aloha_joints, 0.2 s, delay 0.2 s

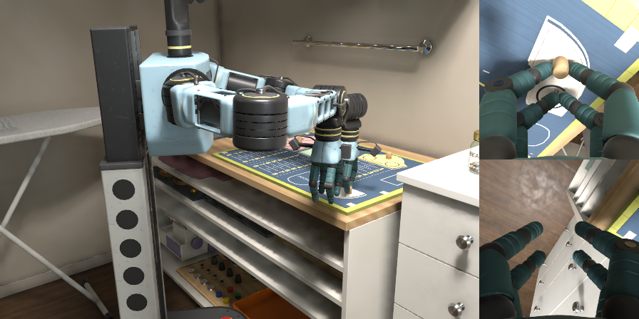R joints 94 68 -97 127 89 -86 -1, 382 -234 87, 0 1 -100, 50 86 0, 32, tips 19 -24 131, 19 24 131, -19 24 131, -19 -24 131. L joints 73 -1 -79 67 72 -96 125, 473 -59 35, -5 4 -100, -52 -85 -1, 13, tips 19 16 131, 19 -13 131, -19 -6 128, -19 6 128. Torso joints 594. Base. Camera 116 -1238 506, 6 95 -31, 100 -8 -4
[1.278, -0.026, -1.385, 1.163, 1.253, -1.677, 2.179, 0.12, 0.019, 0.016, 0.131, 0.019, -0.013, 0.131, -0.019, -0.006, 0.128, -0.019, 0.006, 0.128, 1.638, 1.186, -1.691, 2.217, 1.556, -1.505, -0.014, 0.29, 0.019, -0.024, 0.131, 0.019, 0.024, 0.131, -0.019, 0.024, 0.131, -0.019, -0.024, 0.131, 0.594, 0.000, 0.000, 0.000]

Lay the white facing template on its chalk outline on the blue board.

[1.276, -0.025, -1.386, 1.164, 1.252, -1.675, 2.180, 0.21, 0.019, 0.021, 0.131, 0.019, -0.019, 0.131, -0.019, -0.013, 0.129, -0.019, 0.013, 0.129, 1.638, 1.186, -1.691, 2.217, 1.556, -1.505, -0.015, 0.29, 0.019, -0.024, 0.131, 0.019, 0.024, 0.131, -0.019, 0.024, 0.131, -0.019, -0.024, 0.131, 0.594, 0.000, 0.000, 0.000]
